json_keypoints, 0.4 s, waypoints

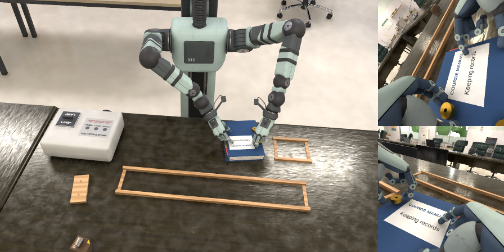R 492 142 44, -3 65 -76, 100 7 2, 33, tips 17 9 105, 14 73 106, 5 37 61, -8 34 54. L 523 264 52, 0 0 -100, -86 51 0, 36, tips 13 -15 104, 20 -63 105, 5 -64 105, -8 -34 56. Base. Camera 1559 -21 1170, -71 -1 -71, -2 100 0
{"right": {"points": [496.0, 64.8, 135.5, 465.7, 140.5, 43.7, 518.4, 144.4, 44.6], "thumb": [17.0, 9.4, 104.9], "index": [14.4, 73.0, 105.8], "middle": [5.5, 36.6, 61.2], "ring": [-8.2, 34.2, 54.1]}, "left": {"points": [522.5, 264.0, 171.5, 498.6, 278.2, 51.5, 546.4, 249.9, 51.5], "thumb": [13.0, -15.5, 104.4], "index": [19.9, -63.4, 105.2], "middle": [5.0, -63.8, 104.8], "ring": [-8.1, -34.0, 55.6]}, "base": [0.0, 0.0, 0.000]}

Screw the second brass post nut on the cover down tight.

{"right": {"points": [495.2, 66.3, 127.5, 459.8, 139.9, 34.9, 517.9, 144.7, 34.8], "thumb": [12.2, 4.7, 104.6], "index": [12.6, 73.3, 105.7], "middle": [5.4, 36.6, 60.5], "ring": [-8.2, 34.4, 53.6]}, "left": {"points": [523.5, 264.3, 171.2, 508.5, 261.6, 51.1, 539.6, 266.9, 51.2], "thumb": [13.1, -28.2, 104.4], "index": [20.0, -51.1, 105.3], "middle": [4.9, -51.9, 104.8], "ring": [-8.1, -34.0, 55.7]}, "base": [-0.2, 0.1, 0.000]}
